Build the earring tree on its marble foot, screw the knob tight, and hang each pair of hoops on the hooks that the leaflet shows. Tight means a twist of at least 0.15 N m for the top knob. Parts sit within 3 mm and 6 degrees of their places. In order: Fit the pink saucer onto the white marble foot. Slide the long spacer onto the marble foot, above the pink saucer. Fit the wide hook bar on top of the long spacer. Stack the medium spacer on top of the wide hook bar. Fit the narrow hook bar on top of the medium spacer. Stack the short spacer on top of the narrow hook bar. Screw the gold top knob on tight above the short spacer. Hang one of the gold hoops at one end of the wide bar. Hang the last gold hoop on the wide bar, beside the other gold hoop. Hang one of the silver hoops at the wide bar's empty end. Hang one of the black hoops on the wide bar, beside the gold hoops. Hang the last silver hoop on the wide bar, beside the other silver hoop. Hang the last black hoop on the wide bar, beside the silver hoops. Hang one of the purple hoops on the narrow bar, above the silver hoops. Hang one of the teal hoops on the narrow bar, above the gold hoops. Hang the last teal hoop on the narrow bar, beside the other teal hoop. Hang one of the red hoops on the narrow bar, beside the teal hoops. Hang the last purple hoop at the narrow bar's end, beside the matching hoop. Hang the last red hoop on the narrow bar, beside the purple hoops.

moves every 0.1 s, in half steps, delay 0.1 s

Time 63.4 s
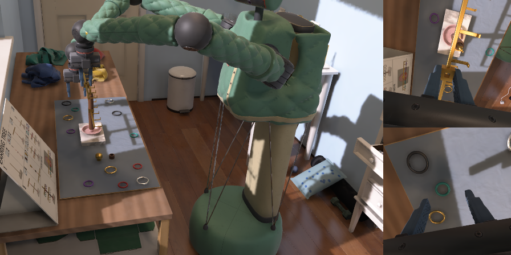C529 R384724710500600499596500529062e441619814 L412677641500600500596500529021e515592571

hold
L506496520e479504520
L509498541e473500529
L510498547
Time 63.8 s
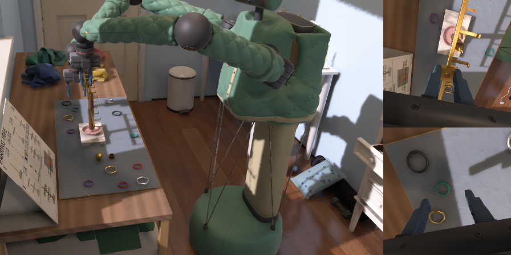C529 R384724710500600500596500529062e441619814 L412677642500600501596500529021e515591572

L507500541500502500500
L504508526
L505516513
L505520503
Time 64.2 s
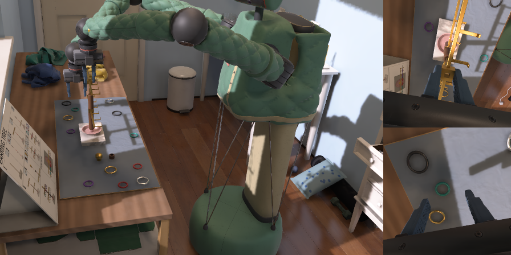C529 R384724710500600499596500529062e441619814 L413678651500600500596500528021e512590576

L504522499
L502522498
L502522500
L502522500e481518510
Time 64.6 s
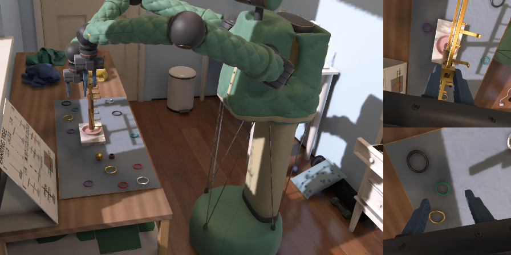C529 R384724710500600499596500529062e441619814 L413683651500600500596500528021e510593576

L502522498e482518508
L504520499
L504520499500500500523
L502512498
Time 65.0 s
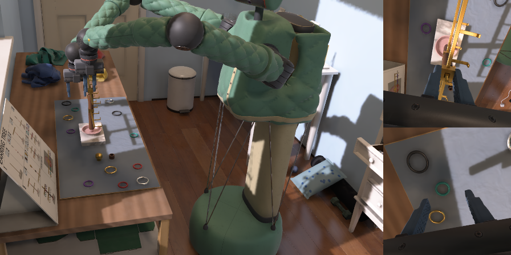C529 R384724710500600499596501529062e441619814 L413688651500600500596500528021e509594577

L502502498
hold
L502492498
L502474498
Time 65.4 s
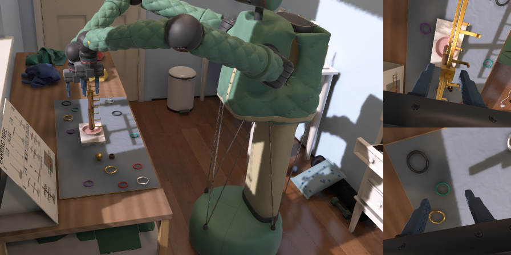C529 R384724710500600499596500529062e441619814 L413690651500600500596500528044e508595577

L505452495
L513440478
L525440461e527486482
L541462438496506501500e538490468
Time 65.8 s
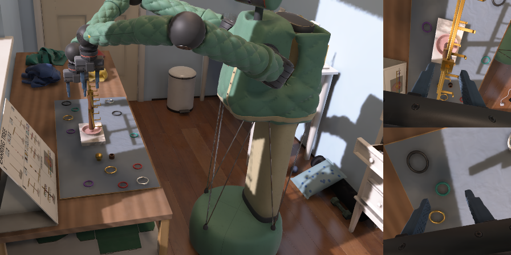C529 R384724710500600499596500529062e441619814 L413684651500600500596500528044e512592575

L556484418491514502500e548500452
L564500410491520502500e551510446
L564504410491524502500e556514445
L560512415494524499500e551524446
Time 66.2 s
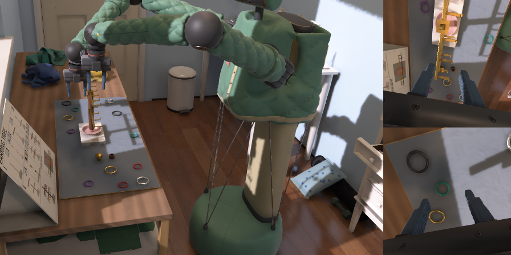C529 R384724710500600499596501529062e441619814 L424678634498600496598503519044e525589564

L560526419497524497500e547534445
L553548428503524497500e542550444
L544566444507524495500e527558453
L535586457509520496500e511568461
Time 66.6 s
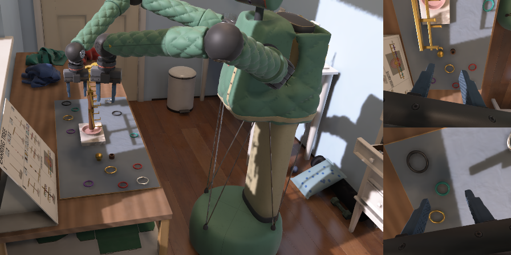C529 R384723710500600499596501529062e441619814 L436684617498600494600502501044e538594551

L523592470509514498500
L515598481504508499500e486588472
L509602488e475586482
L505600497e466568496
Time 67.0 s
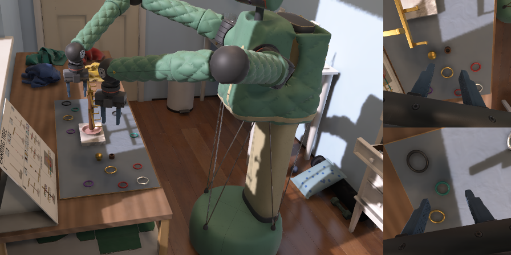C529 R384724710500600500596500529062e441619814 L441704610500600500599500490044e542609543

L502596500e462552506
L500580502e463544508
L500558502e469532509
L502528502
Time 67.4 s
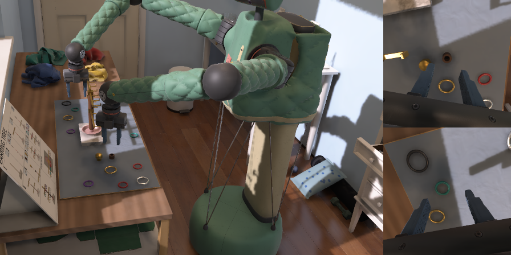C529 R384724710500600500596500529062e441619814 L441725609500600500599500490044e538620542

L502506502
hold
hold
hold
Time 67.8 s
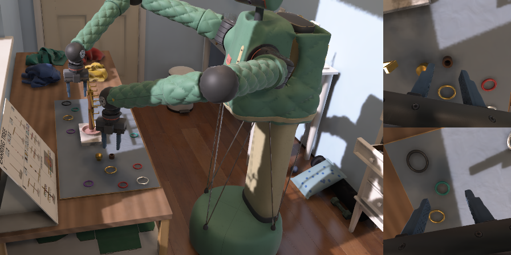C529 R384723710500600500596500529062e441619814 L441729609500600500599500490044e536621542

L502498500
hold
L502498502
hold
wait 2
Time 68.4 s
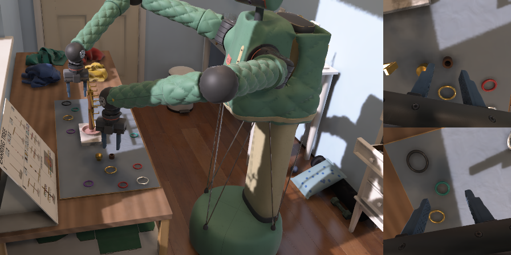C529 R384724710500600500596500529062e441619814 L441729609500600500599500490044e536622542

L502522502e481532504
L503548505e480564497
L503554505e482564496
L502540502e481540504
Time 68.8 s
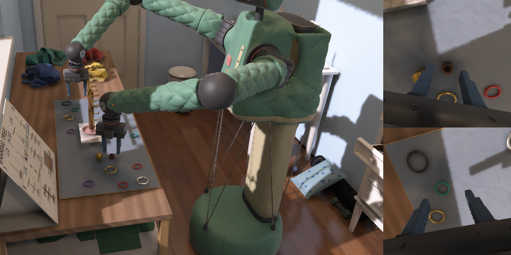C529 R384724710500600500596500529062e441619814 L441736610500600500599500490044e535627542

L502520502
hold
hold
L502496500500500500460
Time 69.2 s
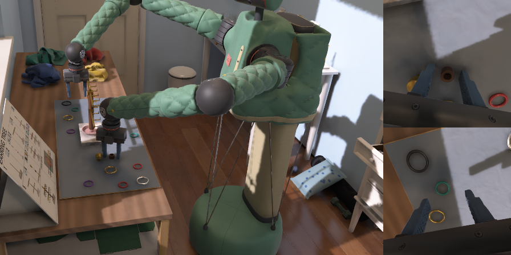C529 R384724710500600500596500529062e441619814 L441740610500600500599500490044e534631541

L502498500500500500460
L502498500500500500460
L502496500500500500463
hold
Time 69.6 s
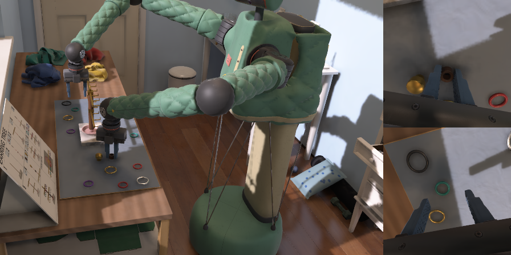C529 R384724710500600500596500529062e441619814 L441740610500600500599500490021e534632541

hold
L502492502
L502470502502500502500
L502442500505498503500
L505414497512498509500e539486480
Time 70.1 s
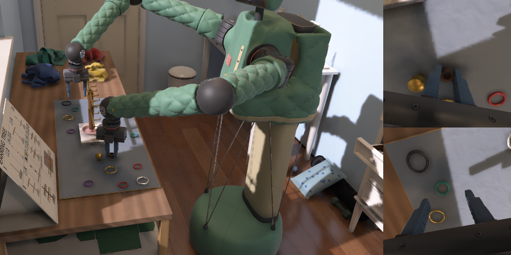C529 R384724710500600500596500529062e441619814 L441738610499600500599501490021e535631541

L509396496517498514500e557480474
L512388503514500511500e547474482
L513390515e519470498
L511392525493500494500e486454517
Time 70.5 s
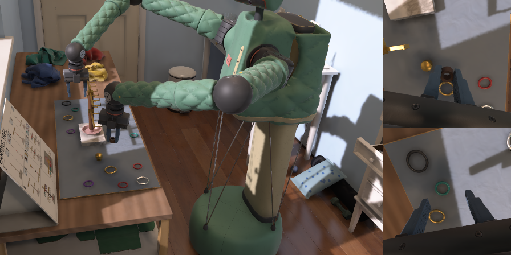C529 R384723710500600500596501529062e441619814 L443718610491599510599510491021e548625536

L511392531485500486500e464440533
L503398542485502486500e449440542
L490404551488502491500e444446547
L471418563493500494500e433456552
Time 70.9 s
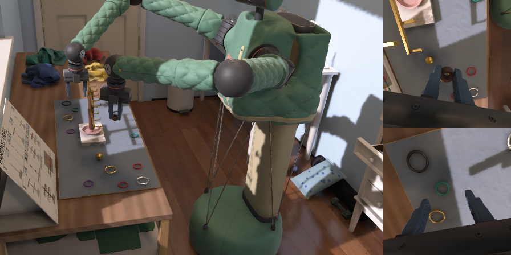C529 R384724710500600500596500529062e441619814 L444696616498600503599503490021e545613540

L453432571e423466558
L438450574e413476564
L429464576e411486568
L425476577e407494573
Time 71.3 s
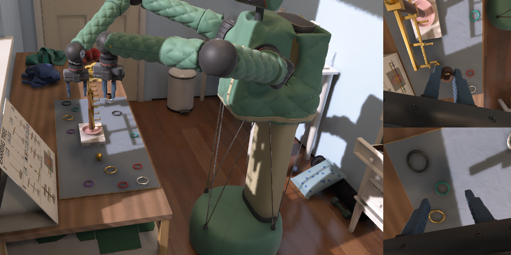C529 R384724710500600500596500529062e441619813 L435681630500600500600500490021e532603551

L426482571e412500572
L435486561e424506565
L453490545e441510550
L477496521e465512529
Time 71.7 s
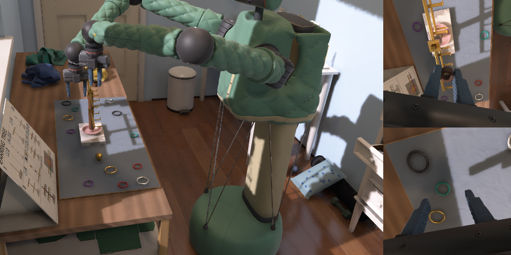C529 R384724710500600499596500529062e441619813 L419677645501600500600499490021e516601565

L495496505
hold
hold
hold
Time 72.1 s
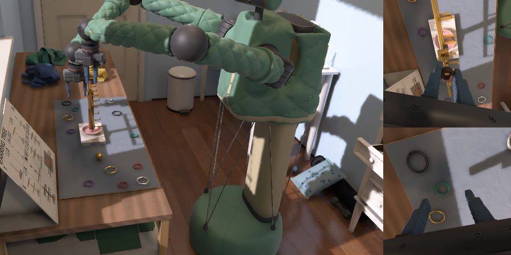C529 R384724710500600499596501529062e441619814 L415677648500600500600500490021e513601568

hold
L493502515
L486508526
L489516520
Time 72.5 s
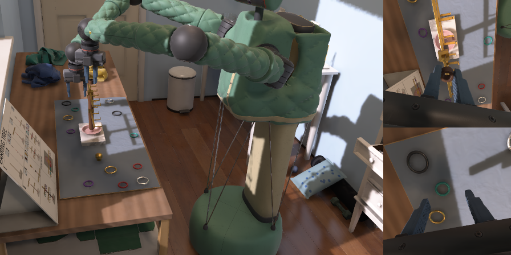C529 R384724710500600499596500529062e441619814 L415677649500600500600500490021e511601569

L498522508502500502500
L504524501
L505524497
L502524498e481520510
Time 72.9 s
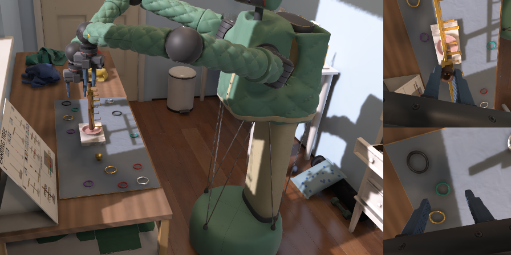C529 R384724710500600499596500529062e441619814 L413682652499600500600501490021e509604571

L502522498500500500523
L502512500
hold
hold
